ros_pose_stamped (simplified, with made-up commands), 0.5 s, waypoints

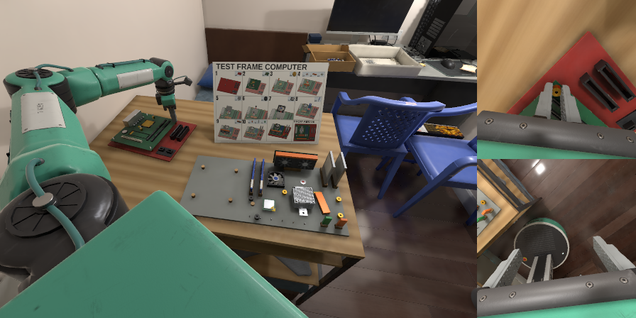R 442 -235 284, 0 0 -100, 0 -100 0, 110. L 503 740 44, 1 0 -100, -56 -83 0, 13. Base. Head 40 47. Camera 116 53 579, 52 44 -73, 64 -77 0
right_pose: {position: {x: 0.4416, y: -0.2351, z: 0.2835}, orientation: {x: 1.000, y: 0.000, z: -0.001, w: 0.000}}
right_gripper: {position: 0.1100}
left_pose: {position: {x: 0.5029, y: 0.7405, z: 0.0439}, orientation: {x: 0.956, y: -0.295, z: 0.003, w: 0.001}}
left_gripper: {position: 0.0132}
base: {forward: 0.0000, left: 0.0000, turn_left: 0.000}
head: {pan: 0.697, tilt: 0.822}

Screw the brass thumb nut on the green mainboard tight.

right_pose: {position: {x: 0.4416, y: -0.2350, z: 0.2838}, orientation: {x: 1.000, y: 0.000, z: -0.001, w: 0.000}}
left_pose: {position: {x: 0.5025, y: 0.7415, z: 0.0443}, orientation: {x: 0.677, y: -0.736, z: 0.003, w: 0.000}}
left_gripper: {position: 0.0094}
base: {forward: 0.0000, left: 0.0001, turn_left: 0.000}
